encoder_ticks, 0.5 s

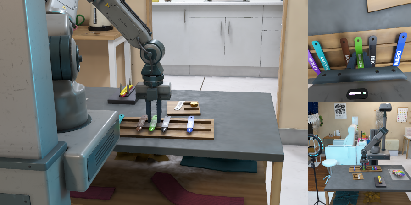R joints -16 53 -53 127 74 42 86, 407 -181 28, 0 0 -100, 5 -100 0, 19. Torso joints 566. Base. Camera -912 -427 508, 94 17 -30, 18 -98 -2
1861,2655,1444,3494,2890,2523,3032,19,566,0,0,2048

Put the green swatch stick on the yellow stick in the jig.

1847,2642,1426,3497,2867,2532,3055,10,566,0,0,2048
